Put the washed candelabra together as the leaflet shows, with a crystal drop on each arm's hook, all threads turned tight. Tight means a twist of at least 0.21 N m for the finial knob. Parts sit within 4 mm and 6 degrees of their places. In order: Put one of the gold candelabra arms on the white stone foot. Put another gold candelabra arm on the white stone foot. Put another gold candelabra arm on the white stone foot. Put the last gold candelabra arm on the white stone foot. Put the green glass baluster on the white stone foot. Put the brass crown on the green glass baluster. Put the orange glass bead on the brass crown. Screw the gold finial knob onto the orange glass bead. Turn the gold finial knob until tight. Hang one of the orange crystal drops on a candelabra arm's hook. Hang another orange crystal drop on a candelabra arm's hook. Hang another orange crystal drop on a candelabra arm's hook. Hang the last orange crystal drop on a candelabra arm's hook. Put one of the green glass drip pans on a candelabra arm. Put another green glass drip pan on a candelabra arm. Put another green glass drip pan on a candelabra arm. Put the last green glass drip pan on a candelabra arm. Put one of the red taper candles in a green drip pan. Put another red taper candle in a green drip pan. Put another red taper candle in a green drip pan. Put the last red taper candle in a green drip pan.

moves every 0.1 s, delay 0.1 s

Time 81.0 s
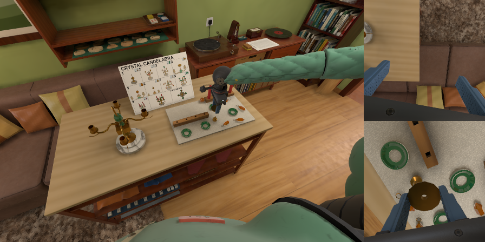C551 R537647393500600500483500599047e633545343 L319537322500600500401500484110e300504193 E491550

R452471485499497500500e497494502
R453472485499497500500e498495501
R452472485500497500500e496496502
R452472486500497500500e499494501
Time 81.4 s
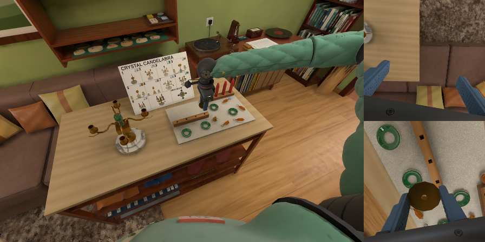C551 R518633387500600500479500598047e621538352 L319536322500600500401500484110e300503193 E491550

R452475485499497500500e497495502
R451476485499497500500e496495502
R451475485500497500500e497493501
R452476485500497500500e499495500
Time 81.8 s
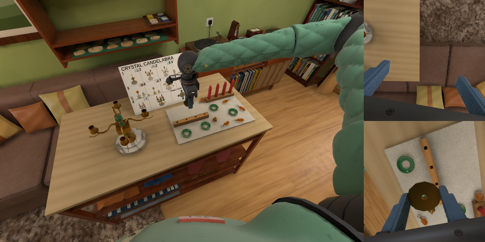C551 R501625382501600500475500597047e609536359 L319537322500600500401500484110e300504193 E491550

R451475486e497494501
R450477485500498500500e497493501
R450477485500497500500e496494501
R450479484500497500500e496497501
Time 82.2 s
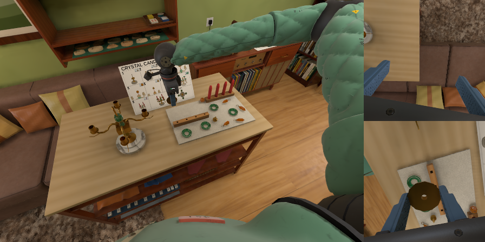C551 R481614376501600500472500596047e592530366 L319536322500600500401500484110e301504193 E491550

R449477485500497500500e496494501
R450480485500497500500e497493500
R449480485500497501500e495495500
R448481484500497501500e495495500
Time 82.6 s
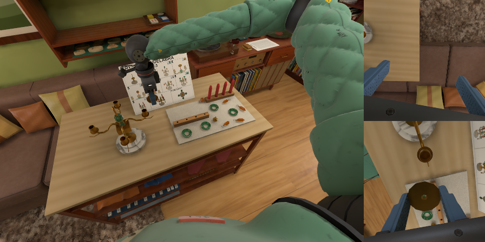C551 R458604368501600500467500594047e567524372 L319536322500600500401500484110e301503193 E491550

R450482485500497500500e496495500
R450485485500497500500e496497500
R451488486500497500500e497498500
R455493487
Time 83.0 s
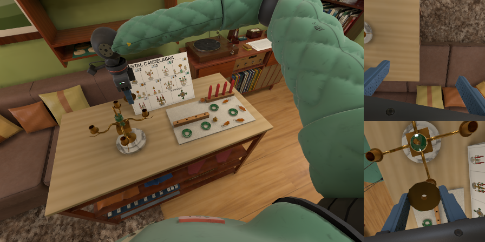C551 R438597362501600500463500593047e546521373 L320537322500600500401500484110e301503193 E491550

R462498489500499500500
R474506492500499501500
R485511496
R493509498
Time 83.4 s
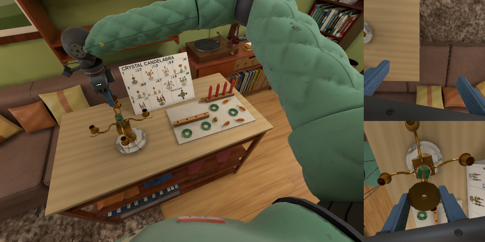C551 R425596358501600500461500592047e537522373 L320537322500600500401500484110e302503193 E491550

hold
R499501500
hold
hold
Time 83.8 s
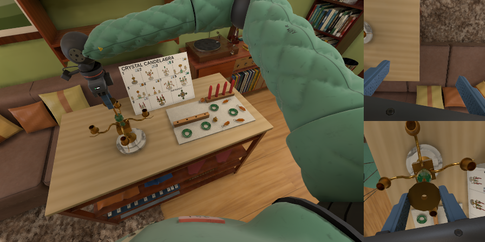C551 R423598358500600500461500592047e535523373 L320537322500600500401500484110e301503193 E491550

hold
R499501501
R499501502
hold
